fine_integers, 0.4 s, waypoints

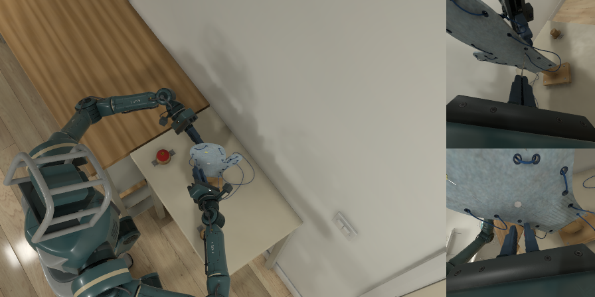R 463 40 179, 18 94 -30, 62 -35 -70, 15. L 516 138 180, 19 -94 -29, -36 21 -91, 1. Base. Camera 205 -553 1754, 22 36 -91, 89 -45 3
46291,3979,17917,-18530,-5202,-6372,1499,51593,13762,17959,6316,-23941,18242,123,0,0,0

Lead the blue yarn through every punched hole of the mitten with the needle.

46187,3968,17922,-18490,-5289,-6510,1499,51412,13405,17959,6316,-23942,18245,22,24,10,1
